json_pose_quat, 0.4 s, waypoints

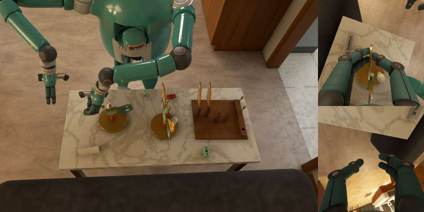R 429 -358 153, 41 -12 -91, 86 40 33, 35, tips 0 -26 145, 12 26 147, -12 25 147. L 485 -155 182, 18 -43 -89, -92 -40 1, 0, tips 0 8 145, 12 -8 147, -12 -7 147. Base. Camera 1024 142 1193, -50 2 -86, -7 100 6
{"right": {"position": [0.429, -0.358, 0.153], "rotation": [0.207, 0.544, 0.810, 0.064], "gripper": 0.035, "thumb": [0.000, -0.026, 0.145], "index": [0.012, 0.026, 0.147], "middle": [-0.012, 0.025, 0.147]}, "left": {"position": [0.485, -0.155, 0.182], "rotation": [0.133, 0.814, -0.530, 0.198], "gripper": 0.000, "thumb": [0.000, 0.008, 0.145], "index": [0.012, -0.008, 0.147], "middle": [-0.012, -0.007, 0.147]}, "base": [0.000, 0.000, 0.000]}

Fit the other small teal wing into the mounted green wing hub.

{"right": {"middle": [-0.012, 0.026, 0.147]}, "left": {"position": [0.474, -0.147, 0.149], "rotation": [0.136, 0.807, -0.540, 0.197], "thumb": [0.000, -0.007, 0.137], "index": [0.012, 0.005, 0.141], "middle": [-0.012, 0.006, 0.141]}}
